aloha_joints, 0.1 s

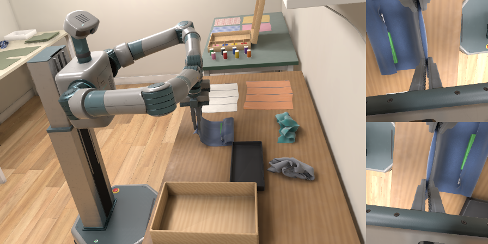R joints 102 27 -102 111 99 -80 -9, 534 -81 84, -2 0 -100, 100 1 -2, 7. L joints 102 23 -101 109 99 -80 -5, 534 44 85, -2 -1 -100, -100 -1 2, 7. Torso joints 605. Base. Camera 711 -1421 895, -15 85 -50, 99 10 -13
[1.776, 0.393, -1.766, 1.897, 1.735, -1.397, -0.088, 0.05, 1.785, 0.476, -1.783, 1.944, 1.726, -1.396, -0.149, 0.06, 0.605, 0.000, 0.000, 0.000]

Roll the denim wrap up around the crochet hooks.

[1.794, 0.382, -1.742, 1.809, 1.785, -1.441, -0.165, 0.04, 1.803, 0.463, -1.759, 1.851, 1.782, -1.441, -0.230, 0.04, 0.605, 0.000, 0.000, 0.000]
